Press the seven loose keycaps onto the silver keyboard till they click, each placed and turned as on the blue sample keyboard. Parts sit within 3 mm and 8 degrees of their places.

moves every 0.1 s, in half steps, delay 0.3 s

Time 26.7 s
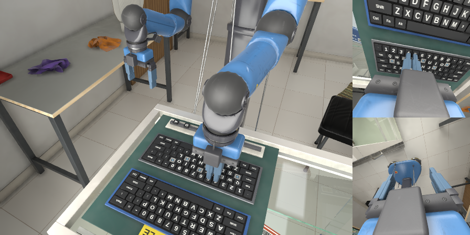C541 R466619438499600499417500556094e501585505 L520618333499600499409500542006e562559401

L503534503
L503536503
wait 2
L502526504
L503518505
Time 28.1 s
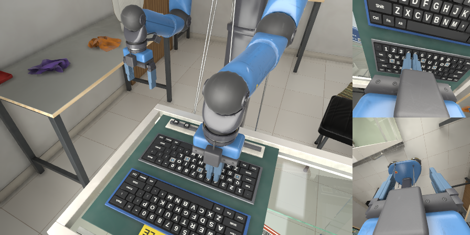C541 R465619437499600499417500556094e501585505 L520617334499600499409500542006e562560402

hold
hold
L503494505501500499520
L506482508
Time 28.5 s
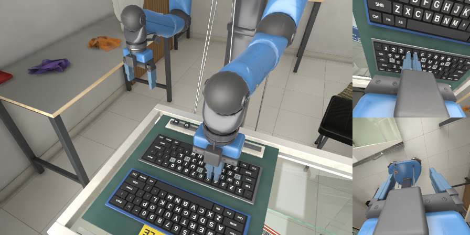C541 R465619437499600499417500556094e501585505 L520617334500600499409500542006e563560402

L517472520
L532472536
L550484555
L562496569
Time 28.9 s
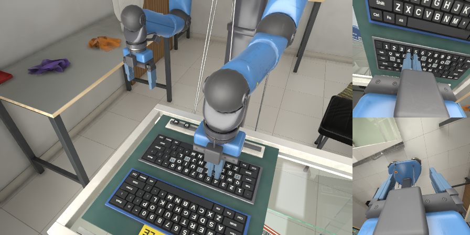C541 R465619437499600499417500556094e501585505 L520616335500600500409500542006e563561403

L564502573
L560504567
L548506554
L535508539500500500500
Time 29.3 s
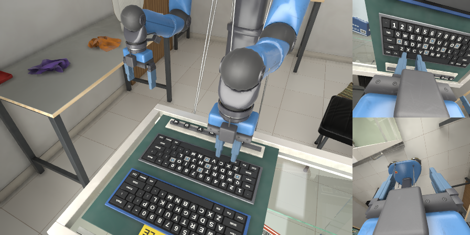C541 R465619437499600499417500556094e501585505 L530612346500600499409500542026e570571413

L517506520
L505504507
hold
hold
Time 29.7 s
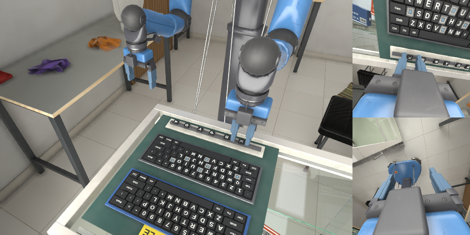C541 R465619437499600499417500556094e501585505 L540613358500600499409500542026e578579425

L500508500
L501518501501500499500
L501516501
L500508500500500500487
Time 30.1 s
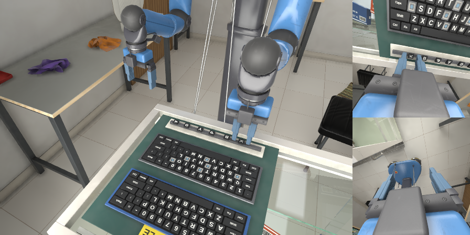C541 R465619437499600499417500556094e501585505 L541613359500600499409500542026e579579426

hold
hold
hold
hold
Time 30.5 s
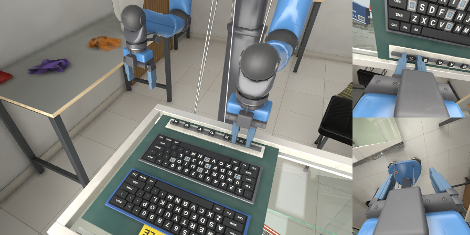C541 R465619437499600499417500556094e501585505 L541616359500600500409500542026e579579426

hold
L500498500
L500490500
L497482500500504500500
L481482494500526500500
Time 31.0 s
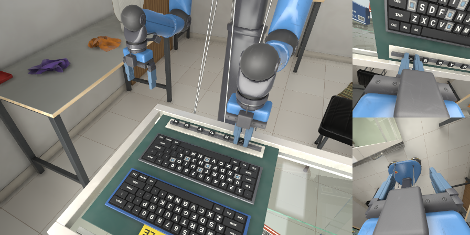C541 R465619437499600499417500556094e501585505 L541616359500600500409500542015e579579426

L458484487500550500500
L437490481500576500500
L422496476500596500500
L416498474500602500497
